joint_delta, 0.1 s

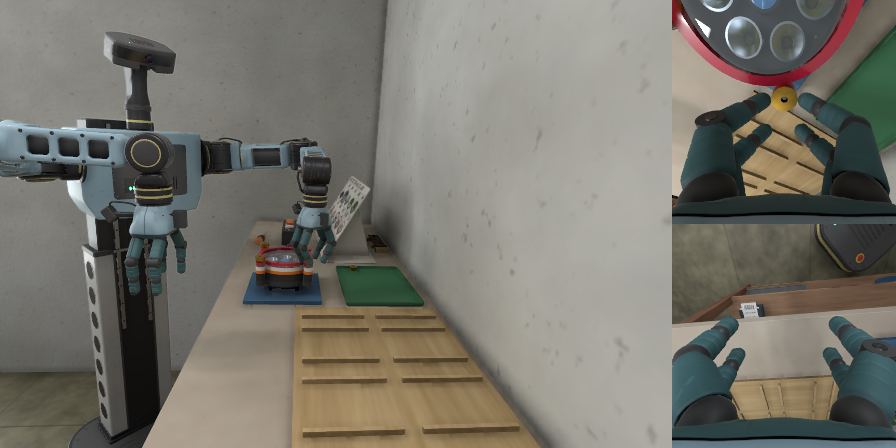R joints 103 41 -100 95 -81 87 102, 501 -163 162, 2 0 -100, -66 75 -1, 87, tips 19 -52 131, 19 52 131, -19 52 131, -19 -52 131. L joints 97 43 -99 88 -85 86 124, 529 210 124, 0 0 -100, 18 98 0, 25, tips 19 21 131, 19 -21 131, -19 -21 131, -19 20 131. Torso joints 704. Base. Camera 1146 -446 422, -62 75 -23, 76 65 5

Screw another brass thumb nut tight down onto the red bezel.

R500500500500500500500501t500500500i500500500m500500500r500500500 L500500500500500500504493t500496500i500504500m500503500r500495500 B500500500
